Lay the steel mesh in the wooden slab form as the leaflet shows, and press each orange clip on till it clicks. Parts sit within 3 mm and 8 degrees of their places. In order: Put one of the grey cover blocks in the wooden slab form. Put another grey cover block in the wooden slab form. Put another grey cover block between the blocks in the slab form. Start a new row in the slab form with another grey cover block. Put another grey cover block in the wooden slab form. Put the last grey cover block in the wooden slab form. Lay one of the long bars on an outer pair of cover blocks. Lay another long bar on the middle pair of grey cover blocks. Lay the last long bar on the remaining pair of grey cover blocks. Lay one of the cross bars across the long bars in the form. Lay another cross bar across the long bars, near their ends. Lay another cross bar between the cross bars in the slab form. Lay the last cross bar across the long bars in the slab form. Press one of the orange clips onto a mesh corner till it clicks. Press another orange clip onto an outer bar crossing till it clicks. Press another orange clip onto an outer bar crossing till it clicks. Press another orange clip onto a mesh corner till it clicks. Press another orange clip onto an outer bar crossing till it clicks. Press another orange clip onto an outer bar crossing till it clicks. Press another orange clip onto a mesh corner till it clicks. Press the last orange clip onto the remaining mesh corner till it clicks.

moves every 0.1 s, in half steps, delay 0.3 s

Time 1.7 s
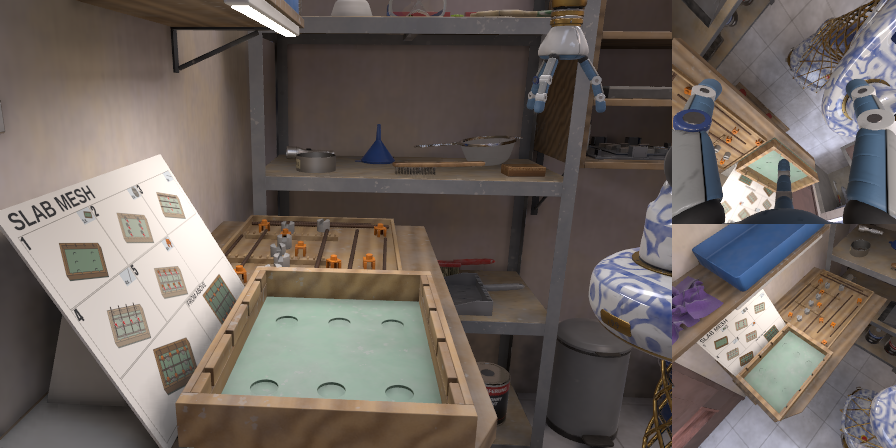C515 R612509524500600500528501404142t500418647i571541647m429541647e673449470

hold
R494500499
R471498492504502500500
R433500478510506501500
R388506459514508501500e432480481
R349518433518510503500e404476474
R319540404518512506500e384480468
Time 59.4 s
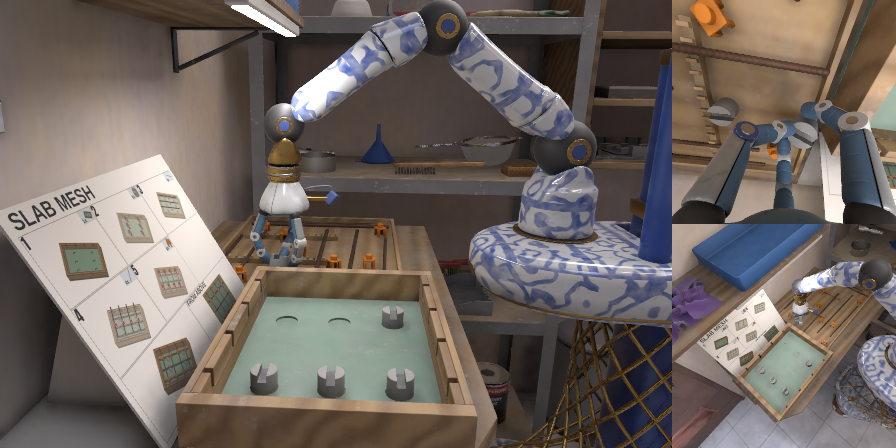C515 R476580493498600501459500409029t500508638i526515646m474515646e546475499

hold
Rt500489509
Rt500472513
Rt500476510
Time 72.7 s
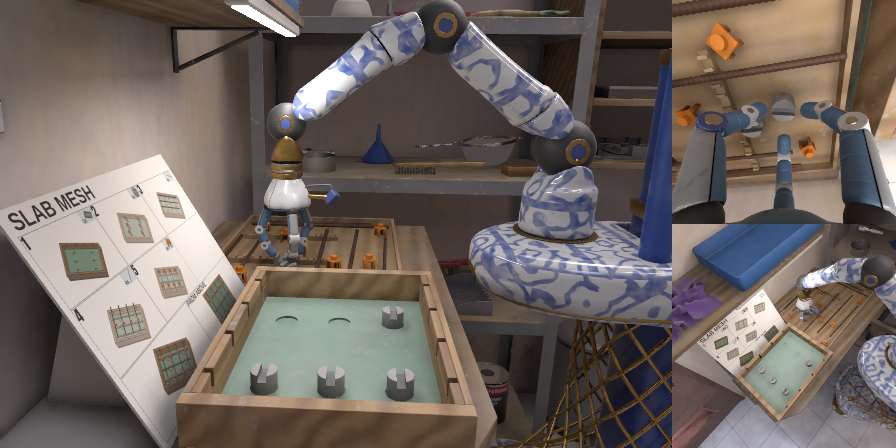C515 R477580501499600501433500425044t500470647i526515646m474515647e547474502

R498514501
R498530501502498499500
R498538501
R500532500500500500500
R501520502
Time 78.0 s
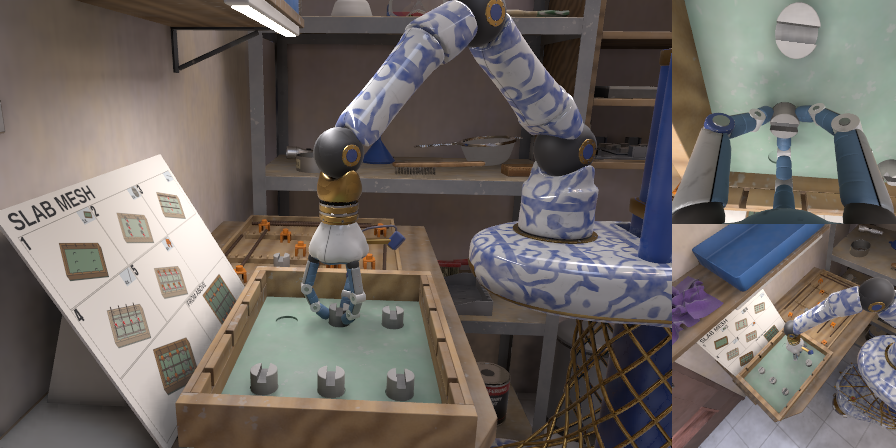C515 R502587445500600501455501410027t500478646i519512645m482510645e556473476

Rt500499500i499500500m501500500
R500504500i501500500m499500500
Rt500499500i501501500m499501500
Rt500499500i501501500m499501500
R500498500t500498500i502501500m498501500
R500482500t500494500i505502500m494503500
R499462503t500494500i505502500m494503500
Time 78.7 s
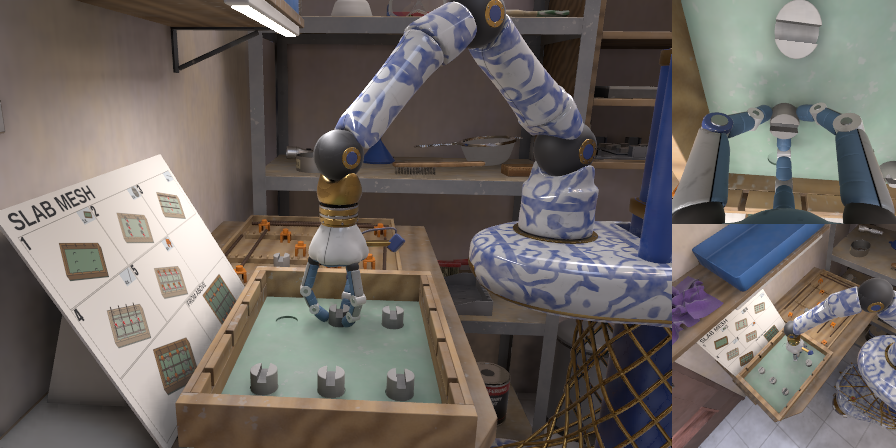C515 R501588445500600501455501410032t500476646i522513646m481511646e555473476

R496440512i503501500
R490430525500504500500m497502501
R480440548500510500500
R470462570500518500500
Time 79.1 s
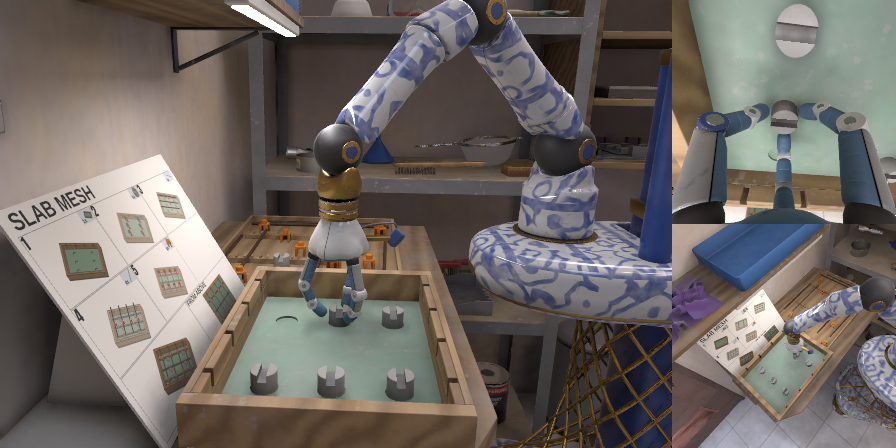C515 R501583446500600501455501411042t500470646i526515646m476514646e558470478

R460482595500528500500t500500501i500500501
R453494611500534500500
R451498619501536502500
R449500620503538501500
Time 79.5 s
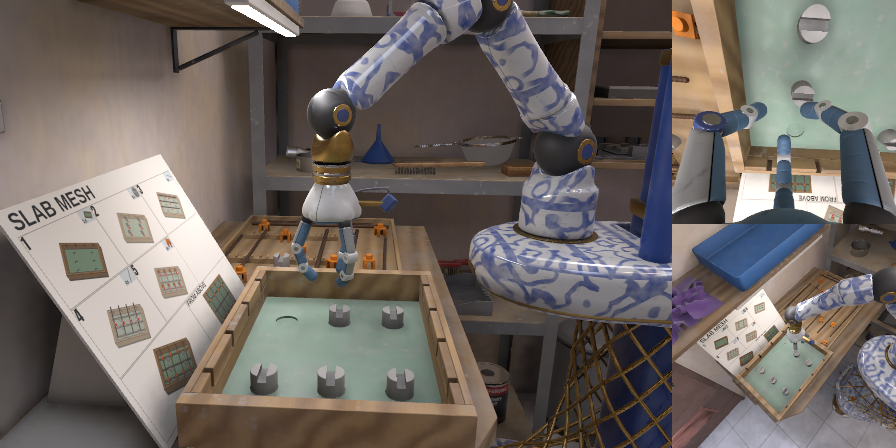C515 R497572457500600501447500415045t500469646i526515646m473515647e559466485

R449500620501538502500
R450502622500538500500
R452502621500536500500
R452502616501534502500
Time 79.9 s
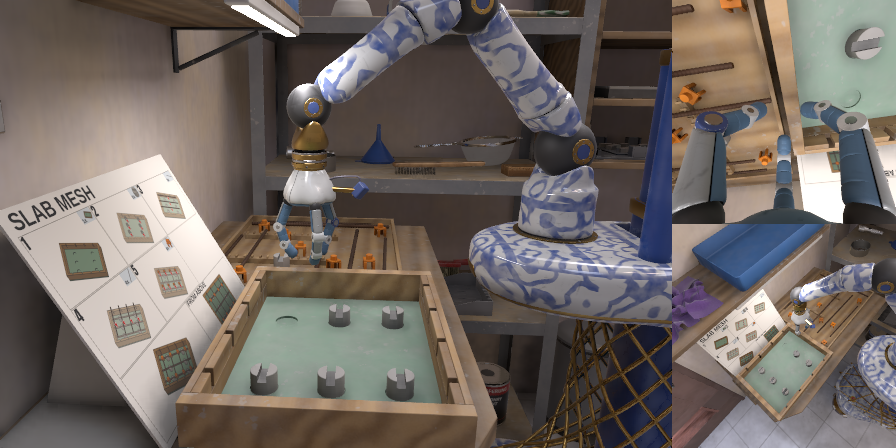C515 R486572481500600501427501432045t500469647i526515647m473515647e554467494

R457514602501526502500e469532530
R466528582501516502500
R480540548501508502500
R491540524
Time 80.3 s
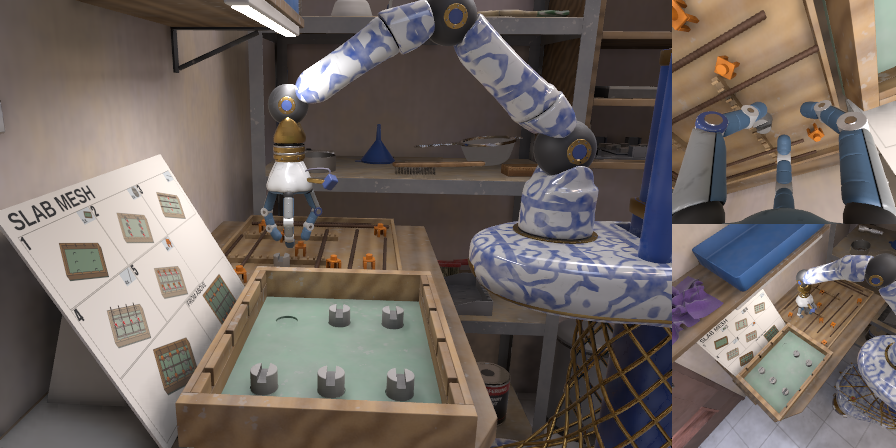C515 R476572506500600501412500453045t500469647i526515647m473515647e548473503

R496526509
hold
hold
hold
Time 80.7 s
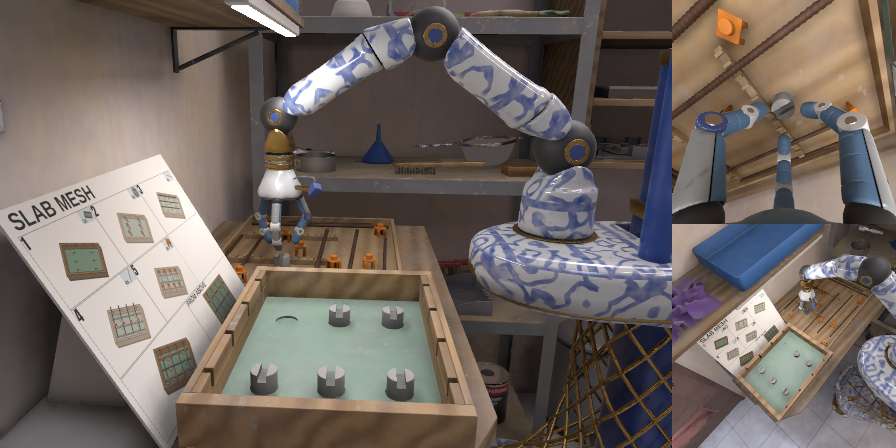C515 R472580515499600501410500457045t500469647i526515647m473515647e544478505

hold
R501512497
R501524497
R501530497
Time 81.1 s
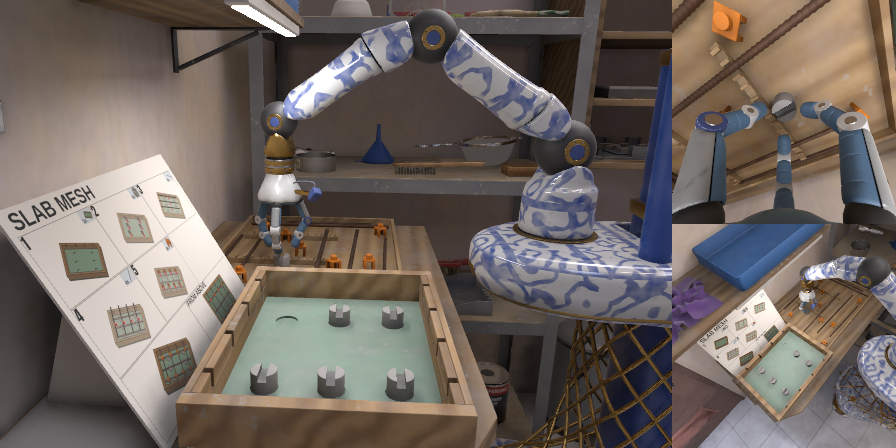C515 R472580515499600502410500457045t500469647i526515647m473515647e544478505

R500526500
R501516502
hold
hold
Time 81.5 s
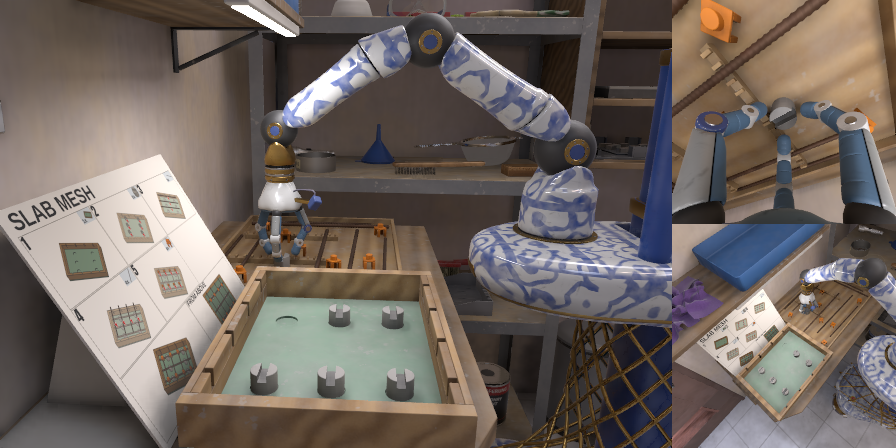C515 R472585515499600502410500457045t500469647i526515647m473515647e542481505

hold
Rt500506500i495497500m505497500
hold
Rt500506500i495497500
Rt500505500i495497500m505497500
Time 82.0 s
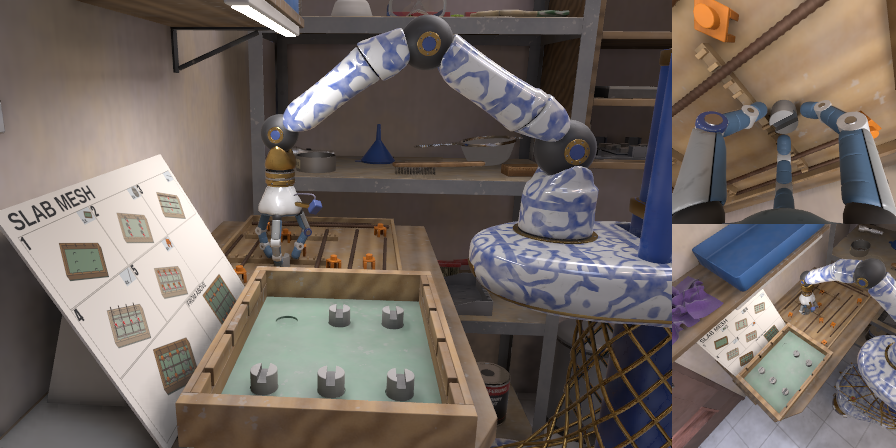C515 R473586515499600502410500457043t500470647i526514647m474515647e542481505

Rt500505498i494497498m505497498
Rt500513494i484491492m516491492
Rt500516493i481489490m519489490
R500500500t500514494i484491491m517489491
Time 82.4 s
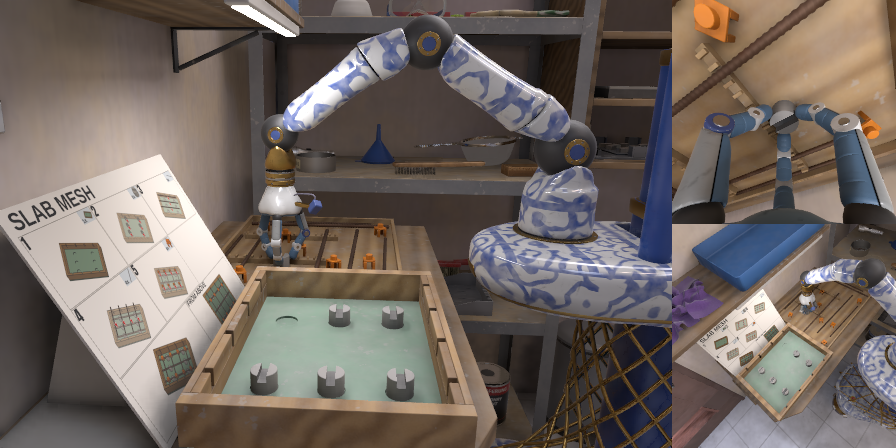C515 R473586515499600502410500457030t500477647i520511647m480512647e542481505

Rt500516493i481490490m520487489
hold
Rt500515493m519487489
R499500498t500514494i482490490m518487490
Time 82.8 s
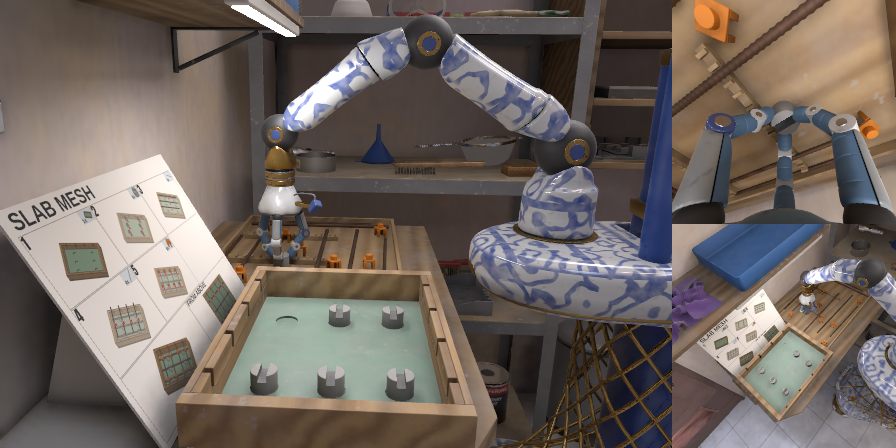C515 R473586515499600502410500457025t500480646i517510646m482512645e542481505

R498498497i483490491m517487491
R498496492t500513494i484491491m516488491
R498496485
R496498479t500512495i485492492m515489492
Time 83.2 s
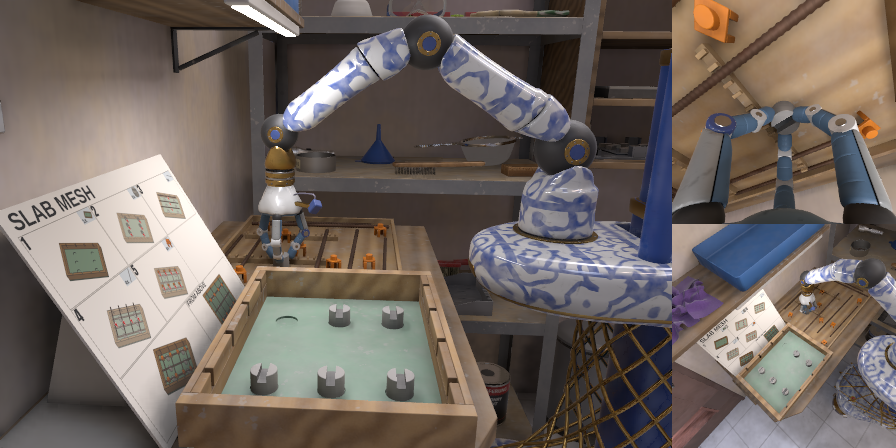C515 R472586515499600502410500457025t500479646i517510646m482511646e542481505

R495500477i486492492m514489492
R497500480
R498502489t500511495i487493493m513489493
hold
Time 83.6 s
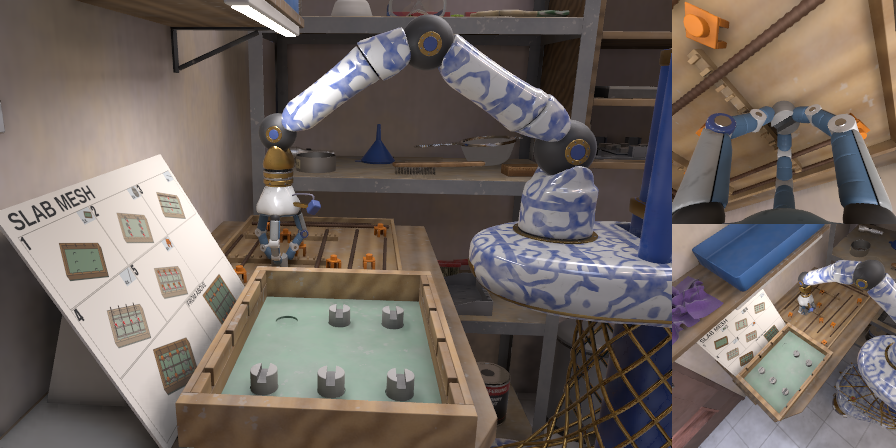C515 R471586510499600502410500457025t500479646i517510646m481511646e542481503

R500502500
hold
hold
Rt500506498i494496497m507495497
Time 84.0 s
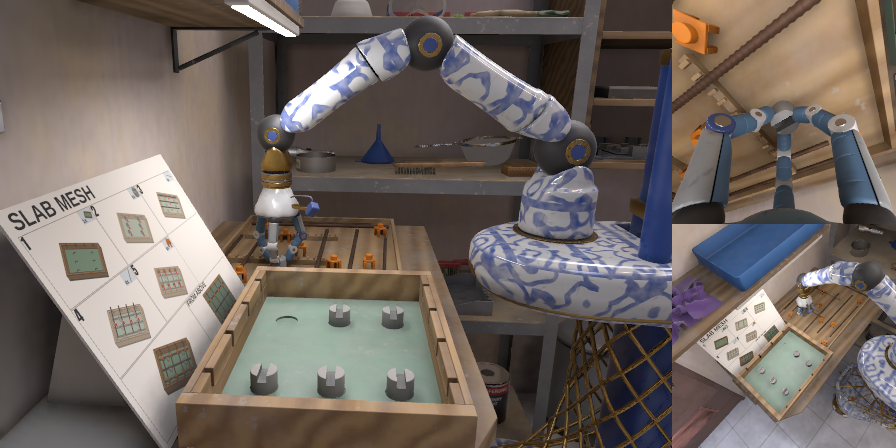C515 R471586509499600502410500457025t500479646i517510646m481511646e541482502

Rt500501500i500499500m501500500
Rt500499500i501500500m499500500
Rt500498500i502501500m499501500
Rt500498499i503502500m498501499
Rt500498499i503502500
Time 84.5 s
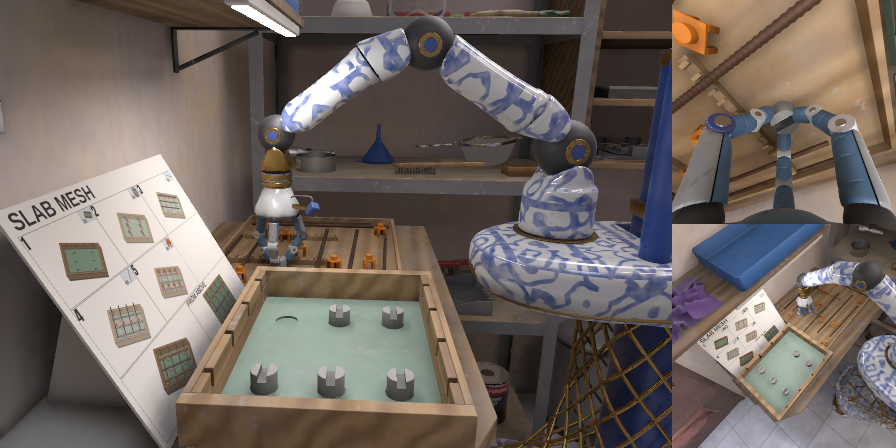C515 R471586510499600502410500457027t500478646i517510646m480512646e541481503

Rt500493500i509505501m494503500
Ri507504501
Rm496502501
hold
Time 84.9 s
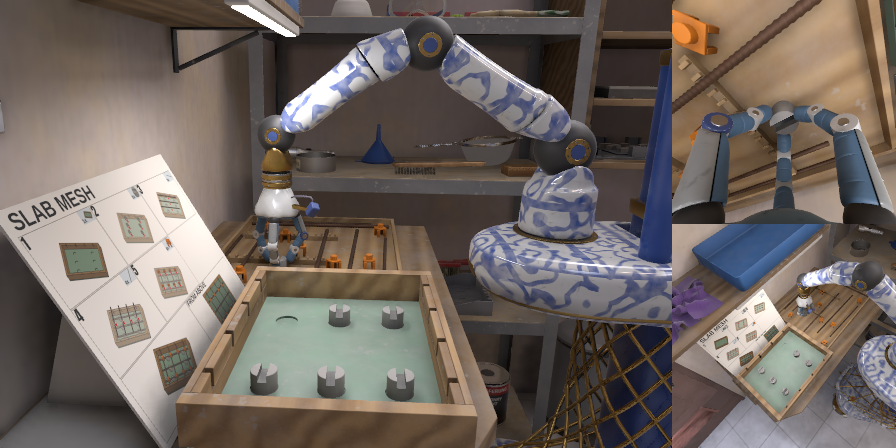C515 R471586509499600502410500457032t500475646i519511646m478513646e541482502

R500494500
R500484500
R498476501500508500500
R498476501500524500500
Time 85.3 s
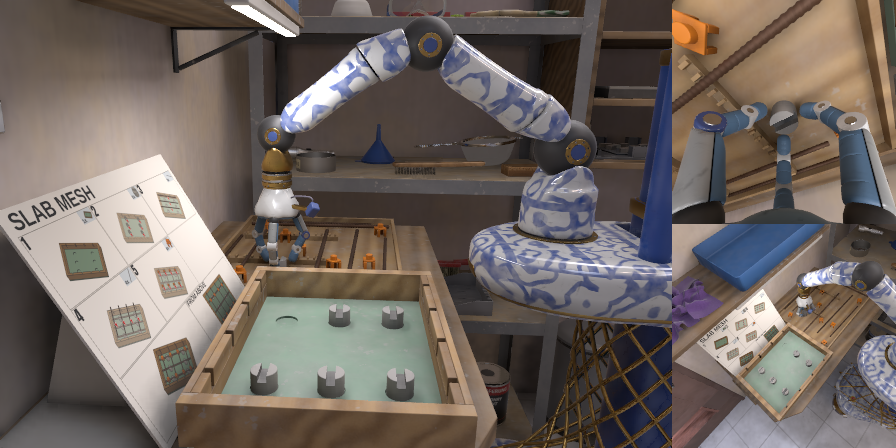C515 R471586509499600502410500457044t500469646i526515647m473515647e541481502

R498480501500540500500
R497484502500546500500
R497490502500536500500
R499496503500518500500
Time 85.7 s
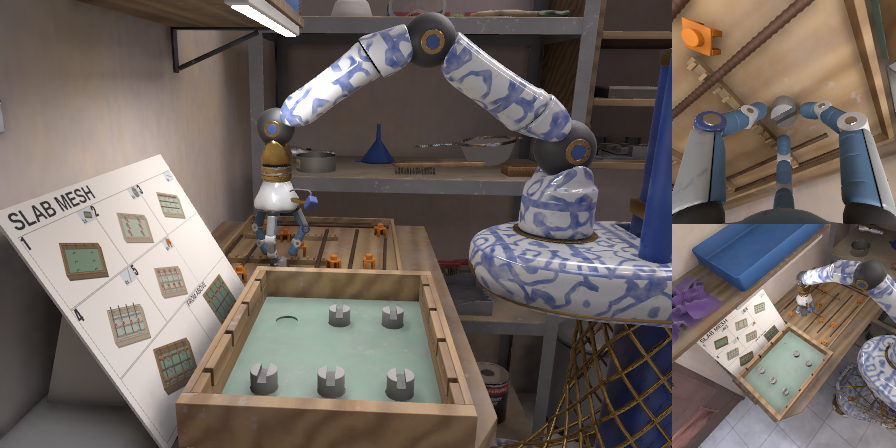C515 R471582510499600502405499468044t500469646i526515647m473515647e543480501

hold
R500498500
hold
R502508499
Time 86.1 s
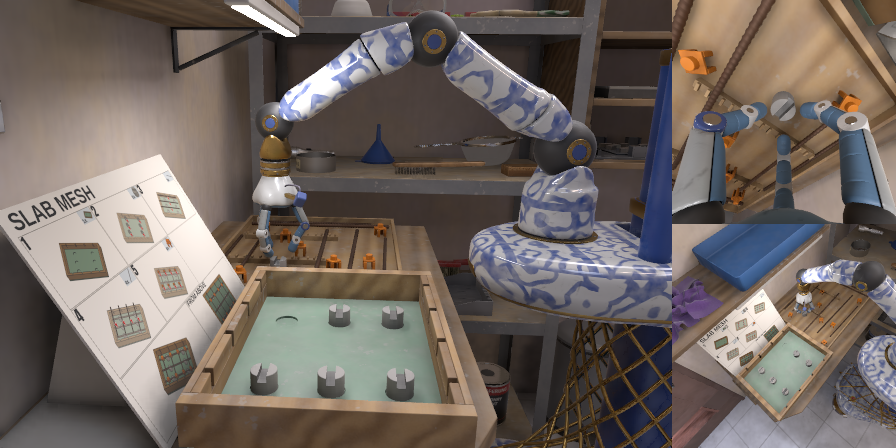C515 R471580510499600502401499488044t500469646i526515647m473515647e543480500

R503524498
R503534498
R502536499
R502528499
R500514500
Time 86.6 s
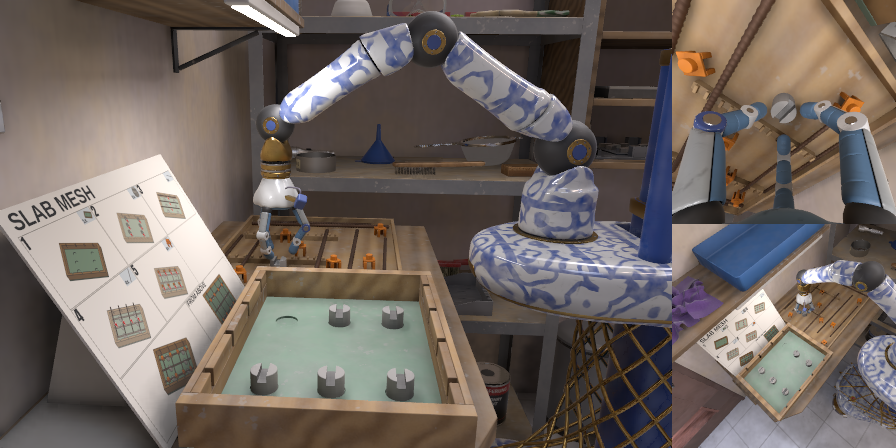C515 R471583510499600502401499488044t500469646i526515647m473515647e542481500

R500504500
hold
hold
Rt500505500i496498500m504498500
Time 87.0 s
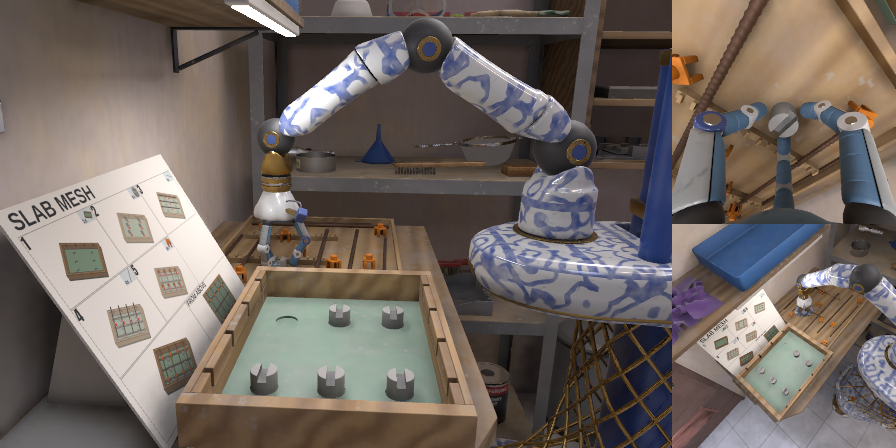C515 R471588510499600502401499488044t500469646i526515647m473515647e541483500

Rt500509500
Rt500504500i496498500m504498500
Rt500504500i496497500m504498500
Rt500503500i496498500m504498500
Rt500501500i499499500m501499500
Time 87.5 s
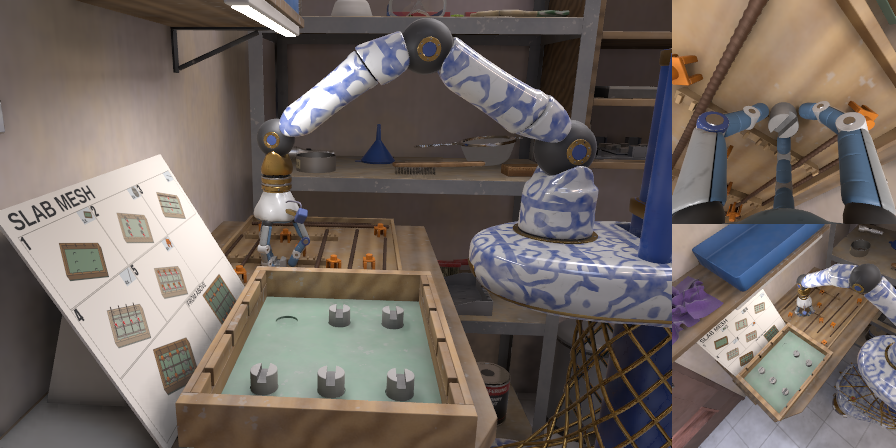C515 R471588510499600502401499488036t500475646i523513647m476514647e541483500

Rt500511496i485492493m515492493
Rt500519490i476486485m524486485
Rt500518491i477487486m523487487
Rt500515493i480488488m520489489
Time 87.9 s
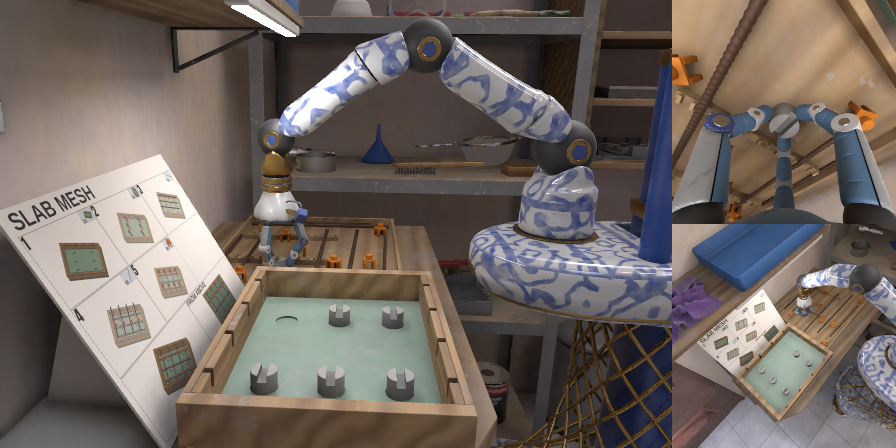C515 R471588510499600502401499488030t500477646i520512647m480512646e541483500

hold
Ri480489489
hold
R500490500
R501472497
R502452492
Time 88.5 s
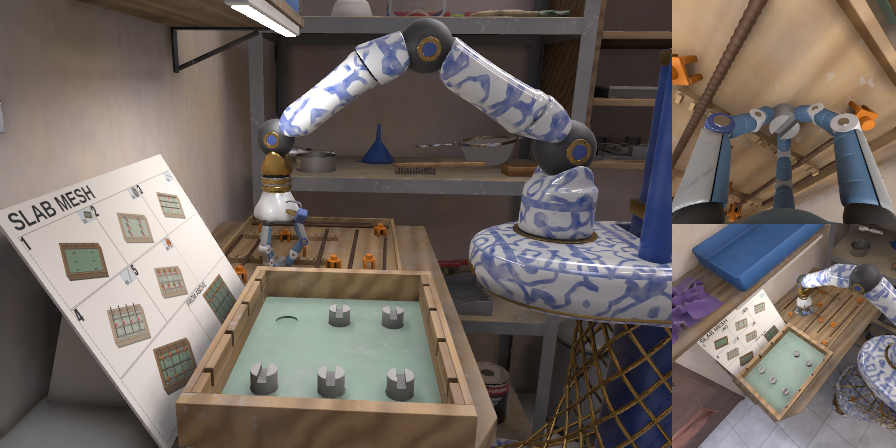C515 R471588510499600502401499488027t500479645i519511646m481511646e541483500

R504436479
R508434463
R509442445
R510458428
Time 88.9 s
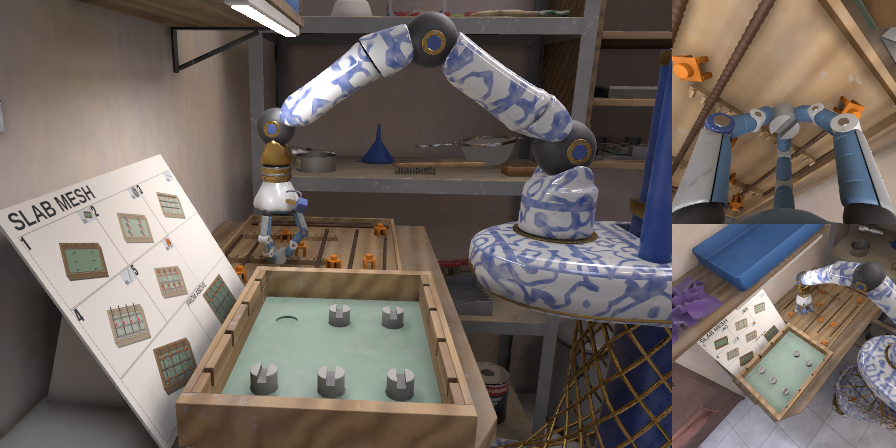C515 R472579508499600502401499488027t500479645i519511646m481511646e544478499

R512472413498498501500
R516484396
R519492383
R520498375
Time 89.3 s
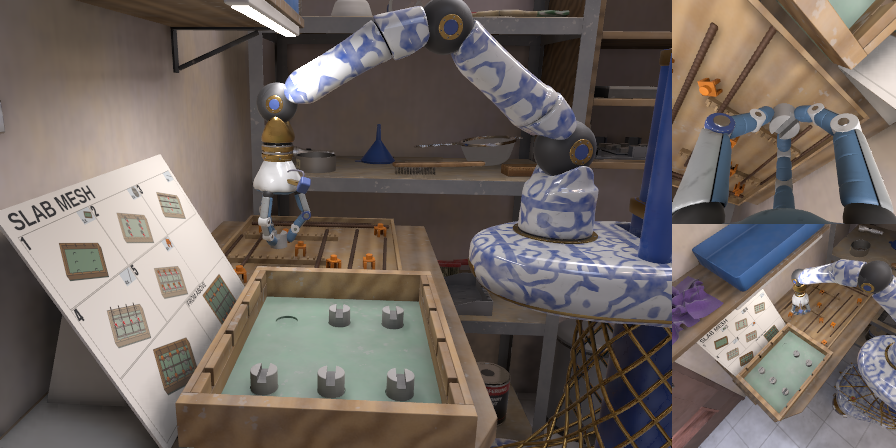C515 R474570493498600501401498488027t500479645i519511646m481511646e549474493

R520502375497500499500
R518508384e510514444
R517518398498498501500
R515532413498498501500
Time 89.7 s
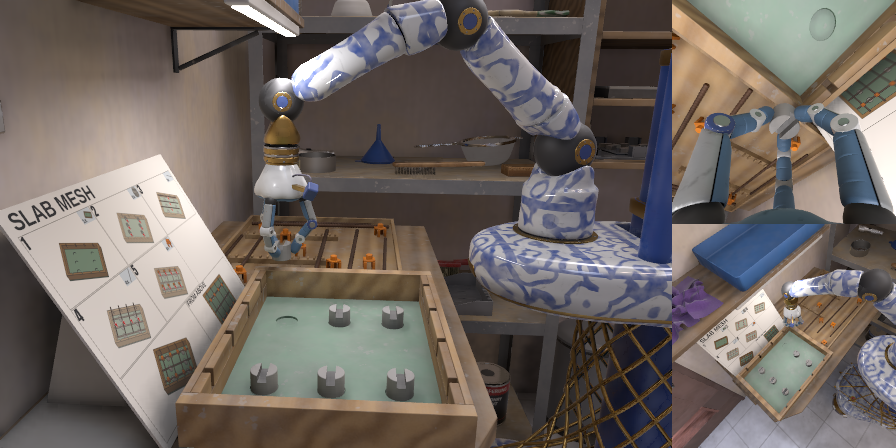C515 R477569468498600500401498487027t500479645i519511646m481511646e552474483

R511548434
R508554455
R503552475t500516493i479488488m521488489
R501536490t500518491i476486485m523487486
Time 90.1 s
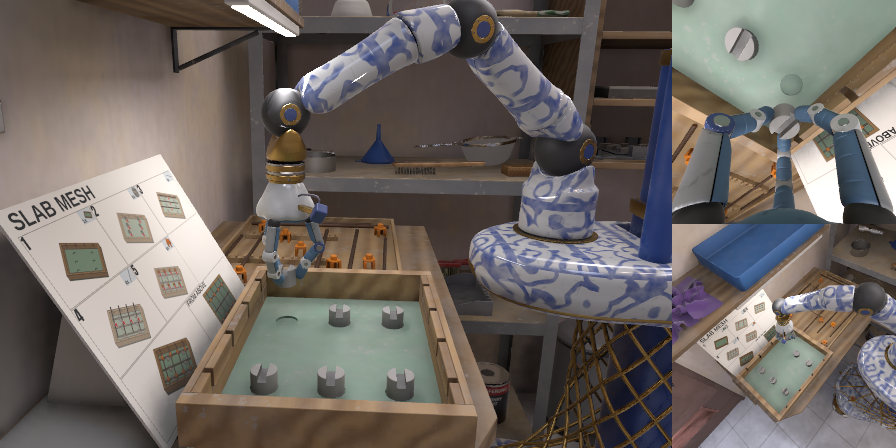C515 R480576450497600500401497486027t500479645i519511646m481511646e552479473

Rt500520490i474485483m526485484
Rt500515493i480489489m520489489
Rt500514493
Rm519490490
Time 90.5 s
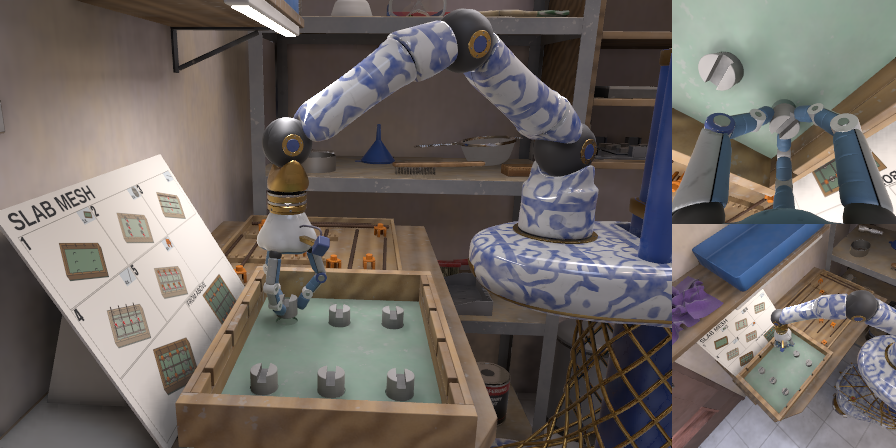C515 R481584446497600499401497486027t500479645i519511646m481511645e550483471

hold
hold
Rt500515493m520489489
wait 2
R498508501
R498516501502500499500
R500518500
R500514500
